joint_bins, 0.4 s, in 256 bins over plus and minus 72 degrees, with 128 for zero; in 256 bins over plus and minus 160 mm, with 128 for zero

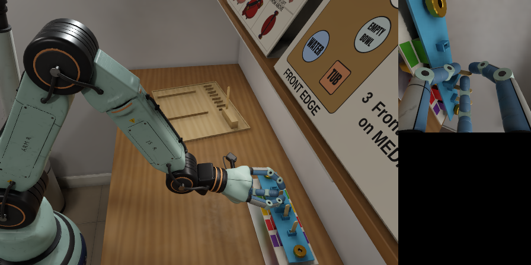R joints 1 15 129 3 -44 31, 580 -24 157, 94 -6 -33, 25 -55 80, 17, tips 0 -16 146, 14 8 146, -14 9 147. Torso joints 227. Base. Camera 320 -516 756, 10 78 -62, 99 -12 0

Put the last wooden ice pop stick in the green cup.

124 119 138 133 126 125 30 128 128 128 128 128 128 128 128 128 128 128 128 128
